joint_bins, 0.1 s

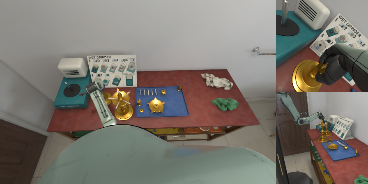R joints -6 18 83 -13 -67 21, 706 47 115, -1 0 -100, 97 -23 -1, 38, tips 19 27 149, 31 84 149, 8 85 150, -14 48 79. Torso joints 752. Base. Head -23 57. Camera 94 -28 939, 50 -22 -84, -40 -92 0

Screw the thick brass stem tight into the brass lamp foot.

133 129 127 146 130 98 85 128 128 128 128 128 128 128 128 128 128 128 128 128 128 128 128 128 128
